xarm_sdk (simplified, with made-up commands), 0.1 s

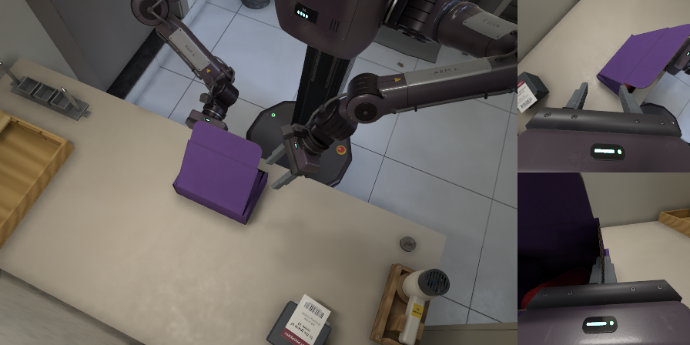R 520 -157 100, 98 8 -20, 8 -100 -2, 2. L 504 93 245, 47 -37 -80, -74 -66 -12, 58. Base. Camera 834 221 1048, -35 -18 -92, -51 86 3
right.set_servo_cartesian([520.3, -157.5, 100.2, -173.8, -78.2, -1.5])
right.set_gripper_position(18)
left.set_servo_cartesian([503.6, 93.3, 244.6, -171.3, -35.9, -53.4])
left.set_gripper_position(450)
base.move(0.0, 0.0, 0.0)

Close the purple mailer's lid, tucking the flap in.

right.set_servo_cartesian([520.4, -156.7, 99.7, -173.0, -78.0, -2.0])
right.set_gripper_position(0)
left.set_servo_cartesian([510.4, 72.1, 249.2, -171.8, -32.7, -61.6])
left.set_gripper_position(481)
base.move(-0.1, 0.0, 0.0)
